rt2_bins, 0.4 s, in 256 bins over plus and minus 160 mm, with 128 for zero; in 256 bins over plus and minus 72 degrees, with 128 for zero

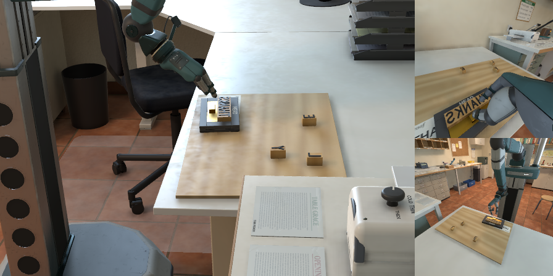R 417 -75 90, 45 35 -82, 55 -83 -5, 12, tips 15 27 125, 16 65 128, 7 43 72. Base. Camera 452 -1701 732, -2 90 -43, 100 1 -4

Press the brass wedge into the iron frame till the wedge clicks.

0 117 114 156 135 151 123 186 128 128 128 128 129 128 128 128 128 128 128 128
